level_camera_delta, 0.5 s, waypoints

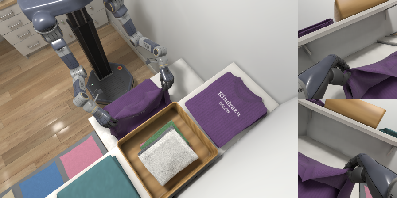R -213 1085 289, 46 89 -7, 59 -37 -72, 0, tips 13 56 117, 23 58 126, 3 60 127, -13 51 122, -28 52 109. L 93 1086 512, -8 89 -45, -49 36 79, 0, tips 17 -47 121, 21 -59 126, 4 -55 124, -12 -52 122, -28 -54 110. Base. Camera 1286, 0 93 37, 100 0 0

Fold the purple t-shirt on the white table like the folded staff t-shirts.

R474539533499500499500t506519487i496476489m501486493r500501500l500501500 L475539533495500497500t501486493i499516494m500504498r500499500 B499500500
